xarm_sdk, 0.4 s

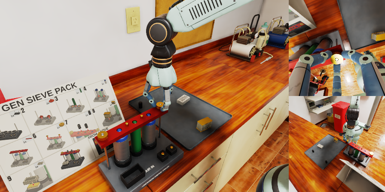R 438 162 198, 0 0 -100, -82 -58 1, 25, tips 0 -21 147, 18 10 147, -17 10 146. Base. Camera 98 545 570, 62 -56 -55, -68 -73 -2
arm.set_servo_cartesian([437.6, 162.1, 198.4, 179.7, -0.1, -54.6])
arm.set_gripper_position(151)
arm.move_thumb(0.0, -21.1, 146.9)
arm.move_index(18.2, 10.2, 146.6)
arm.move_middle(-17.1, 10.1, 146.5)
base.move(0.0, 0.0, 0.0)

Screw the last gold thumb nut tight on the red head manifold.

arm.set_servo_cartesian([437.7, 162.1, 198.2, 179.7, -0.1, -13.5])
arm.set_gripper_position(229)
arm.move_thumb(0.0, -27.5, 147.0)
arm.move_index(23.1, 13.1, 146.6)
arm.move_middle(-23.5, 13.3, 146.5)
base.move(-0.2, -0.1, 0.0)
